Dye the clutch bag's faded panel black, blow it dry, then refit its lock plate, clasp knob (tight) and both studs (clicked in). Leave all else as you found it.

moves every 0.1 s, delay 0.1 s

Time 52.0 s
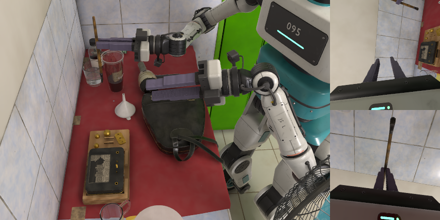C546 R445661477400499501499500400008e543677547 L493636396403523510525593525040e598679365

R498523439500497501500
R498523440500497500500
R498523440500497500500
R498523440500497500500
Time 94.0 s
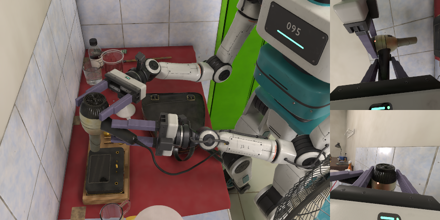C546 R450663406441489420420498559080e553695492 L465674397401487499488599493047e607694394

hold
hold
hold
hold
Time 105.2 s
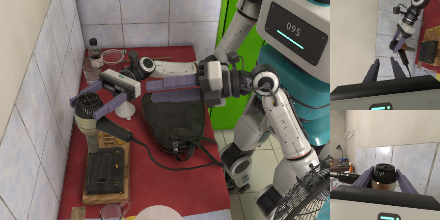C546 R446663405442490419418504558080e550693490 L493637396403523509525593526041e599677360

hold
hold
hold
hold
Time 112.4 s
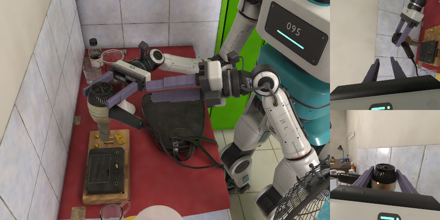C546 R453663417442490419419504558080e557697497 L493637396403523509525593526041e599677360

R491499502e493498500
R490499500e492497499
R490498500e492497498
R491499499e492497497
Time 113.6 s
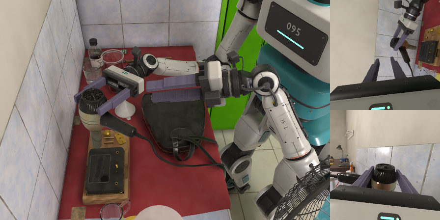C546 R449663408442490419419504558080e552695493 L493637396403523509525593526041e599677360

R503499492e503499493
Re502500497
hold
hold
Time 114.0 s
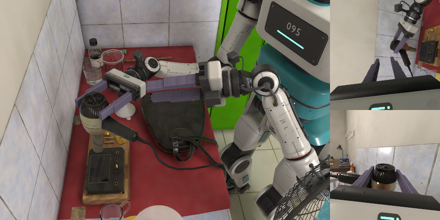C546 R450663405442490419418504558080e553694490 L493637396403523509525593526041e599677360

hold
hold
hold
hold
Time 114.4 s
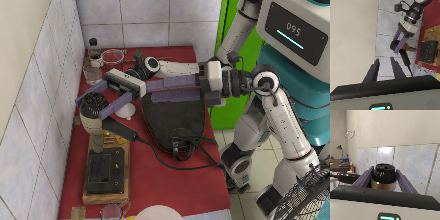C546 R450663406442490419418504558080e553695490 L493637396403523509525593526041e599677360

hold
hold
hold
hold
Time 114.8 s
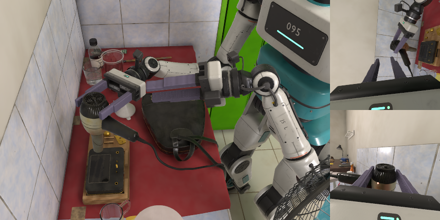C546 R450663406442490419418504558080e553695490 L493637396403523509525593526041e599677360

hold
hold
hold
R499499497
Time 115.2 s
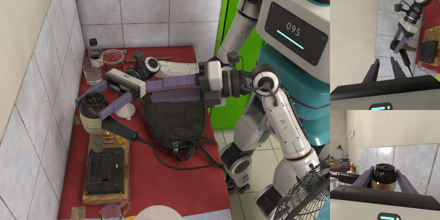C546 R450663406442490419418504558080e553695490 L493637396403523509525593526041e599677360

R498499493
R496498487
R494498482
R493498480
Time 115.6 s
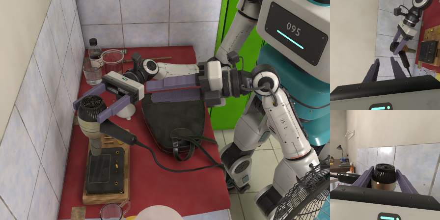C546 R448662401442490419418504558080e552694488 L493637396403523509525593526041e599677360

R493499482
R495499487
R497499491
R499499496499501500500
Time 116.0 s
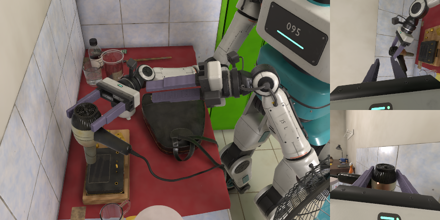C546 R446663394442490419418504558080e548691484 L493637396403523509525593526041e599677360

hold
R501499501
R502498501
R504498501
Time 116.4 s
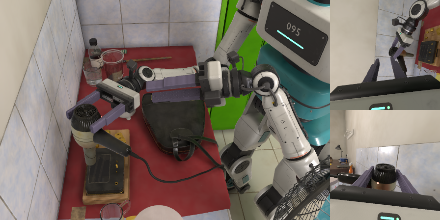C546 R446663394442490419419504558080e548691483 L493637396403523509525593526041e599677360

R506499501
R508499501
R510499500
R510498500
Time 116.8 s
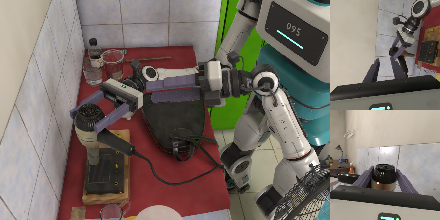C546 R449663394442490419419504558080e551692483 L493637396403523509525593526041e599677360

R510498501
R510499501
R509499500
R508499500
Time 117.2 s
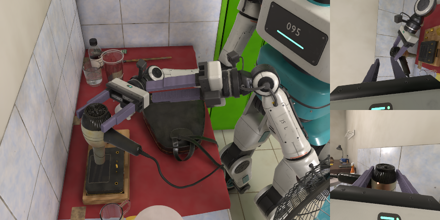C546 R453663394442490419419504558080e555693483 L493637396403523509525593526041e599677360

R506499500
R503498500
hold
hold
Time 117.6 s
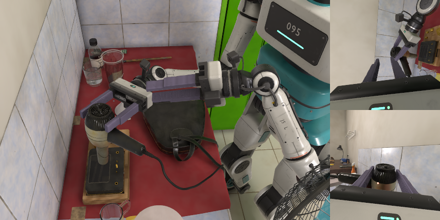C546 R455663394442490419419504558080e557694483 L493637396403523509525593526041e599677360

R500499501
R500499503e502500498
R500499505
R500499506
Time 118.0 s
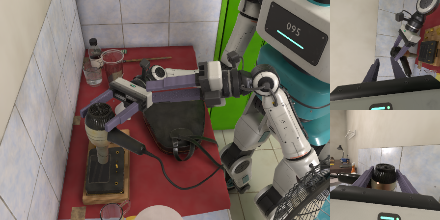C546 R455663395442490419419504558080e557694483 L493637396403523509525593526041e599677360

R500499508
R500498509
R499498510
R499499510
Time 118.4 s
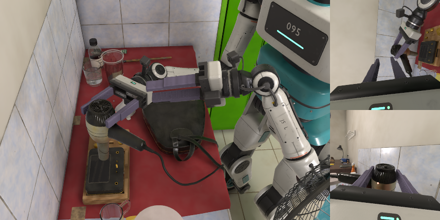C546 R455662399442490419419504558080e558695485 L493637396403523509525593526041e599677360

R499499510
R499498510
R500498510
R500499510
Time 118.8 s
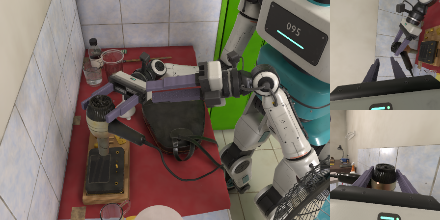C546 R455662403442490419419504558080e557696488 L493637396403523509525593526041e599677360

R499499510
R499499510
R499499510
R499499510
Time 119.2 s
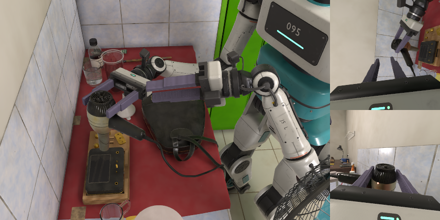C546 R454663408442490419419504558080e557696491 L493637396403523509525593526041e599677360

R500499510
R500499510e502501503
R499498510
R499498509
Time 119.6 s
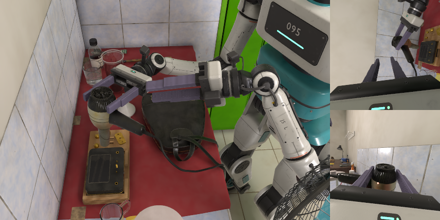C546 R454663412442490419419504558080e558697494 L493637396403523509525593526041e599677360

R499499510
R499499509
R500499508
R500499505
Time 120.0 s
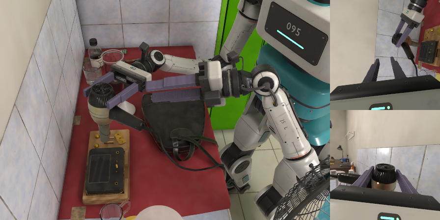C546 R454663416442490419419504558080e558697497 L493637396403523509525593526041e599677360

R500499503
hold
hold
R499498500
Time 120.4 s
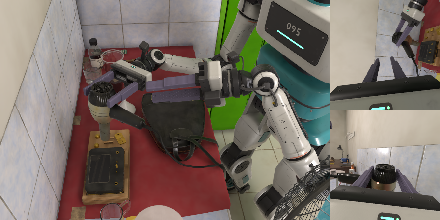C546 R454663417442490419419504558080e558697498 L493637396403523509525593526041e599677360

R497498500
R494499500
R492499500
R489499499
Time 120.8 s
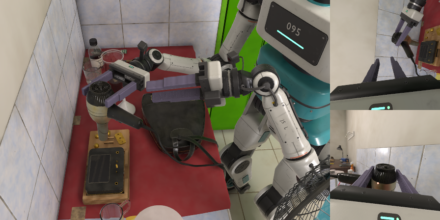C546 R452663417442490419419504558080e557697498 L493637396403523509525593526041e599677360

R487499499
R487499499
R489499500
R491498500
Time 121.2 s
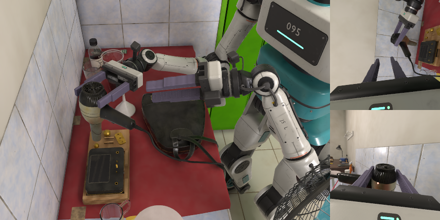C546 R446663417442490419419504558080e552695498 L493637396403523509525593526041e599677360

R493499499
R496498499
R499499500
hold
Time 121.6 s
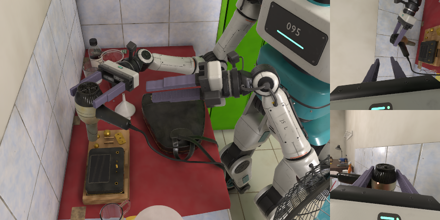C546 R444663417442490419419504558080e549694497 L493637396403523509525593526041e599677360

R500499500
R501499497
R503499494
R507498489
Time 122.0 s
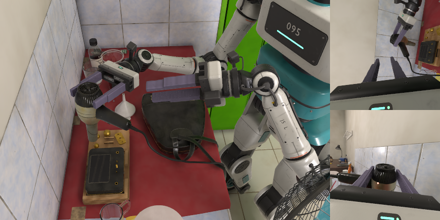C546 R444663416442490419419504558080e549694497 L493637396403523509525593526041e599677360

R510498484
R510499481e508501485
R509499482e508500485
R507498486e506500489
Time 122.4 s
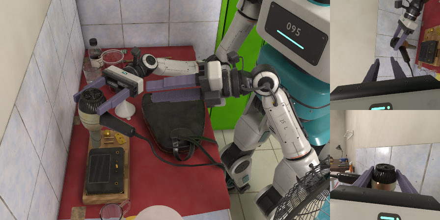C546 R448663409442490419419504558080e552695493 L493637396403523509525593526041e599677360

R505498491e504500493
Re502500496
R501498499
hold
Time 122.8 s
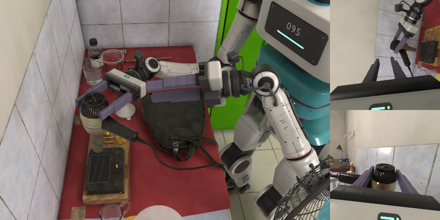C546 R450663406442490419419504558080e553695490 L493637396403523509525593526041e599677361

hold
hold
L498506500498498502500
L494515501496496504509
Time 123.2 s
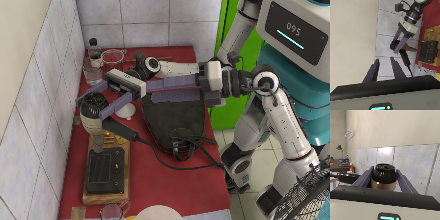C546 R450662405442490419419504558080e553695490 L493637395403523508524594525041e599677361

L490527502493494507500
L486537503490491509518e522527524
L484544503489489511500e524529533
L484544504488489512514e524528541
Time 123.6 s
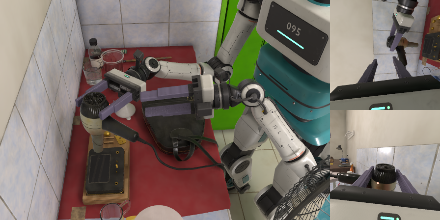C546 R450662405442490419419504558080e553695490 L487650396401512495511598516059e605685367

L486541504488490511500e520524546
L487537504490491510500e517519554
L484531502491492508500e507511551
L480523500493494506500e494502535
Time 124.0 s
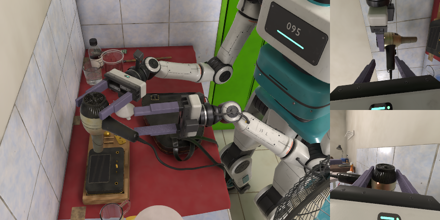C546 R450662405442490419419504558080e553695490 L481668398402495481494600501072e614696388

L475512496496496504500e483495517
R500499500 L473502494498498502500
L477497494
L484497496500500500495
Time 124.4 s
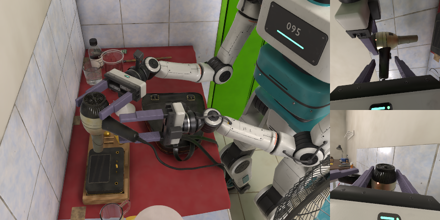C546 R450663406442490419419504558080e553695490 L470673397404488476489599494072e608695398

L492499496
hold
L500499500
L500499500500500500495
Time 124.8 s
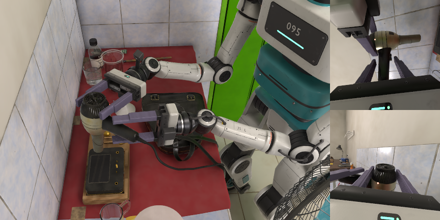C546 R450663406442490419419504558080e554695490 L466673396404488476489599495067e604693398

hold
L500499500500500500495
hold
L501499500500500500495
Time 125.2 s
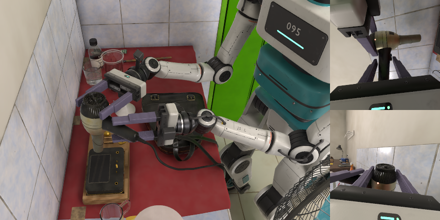C546 R450663406442490419419504558080e554695490 L466672396404488476489599495057e604693398

hold
L501499501500500500495
hold
L500499501500500500495
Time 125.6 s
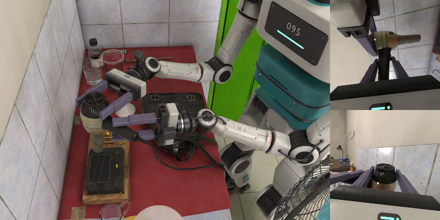C546 R450662406442490419419504558080e553695490 L466673396404489476490599494049e604693398

hold
hold
L501498499499500499500
L502498499496499496495
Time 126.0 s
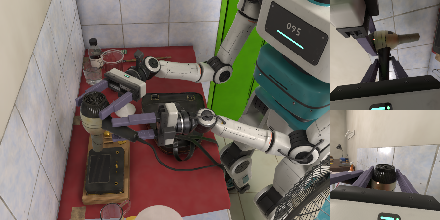C546 R450662406442490419419503558080e553695490 L466673396403490476492599493048e604693398

L502498498494499492500
L503500498492499490505
L503501498491499488500
L503501499490498488500
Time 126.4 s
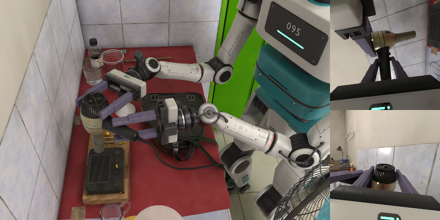C546 R450663405442490419419506558080e554695490 L467672395403500475504599484047e603692394

L502501499490498488500e490492487
L502502499491499488505
L502502499493499491500
L501502500496500495522
